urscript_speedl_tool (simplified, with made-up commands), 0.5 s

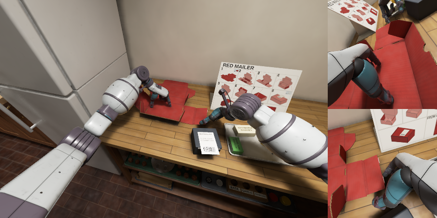R 243 547 468, -61 79 10, 64 41 65, 50, tips 24 10 153, 21 106 155, 9 54 93. L -18 573 625, 0 100 1, -100 0 -6, 71, tips 21 5 154, 20 -118 156, 9 -56 79. Base. Head -2 44. Camera 594, 0 70 72, 100 0 0

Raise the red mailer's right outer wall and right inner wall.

right: speedl(in_tool([0.056, -0.040, 0.084, 0.13, 0.18, -0.32]), a=5)
right: rq_move(147)
right: set_thumb([-0.007, 0.001, 0.000])
right: set_index([0.000, 0.000, 0.000])
right: set_middle([0.000, 0.000, 0.000])
left: speedl(in_tool([0.000, 0.000, 0.000, 0.00, 0.00, 0.00]), a=5)
left: rq_move(134)
left: set_thumb([0.000, 0.000, 0.000])
left: set_index([0.000, 0.000, 0.000])
left: set_middle([0.000, 0.000, 0.000])
set_base([0.000, 0.000, 0.000])
set_head([0.00, 0.00])
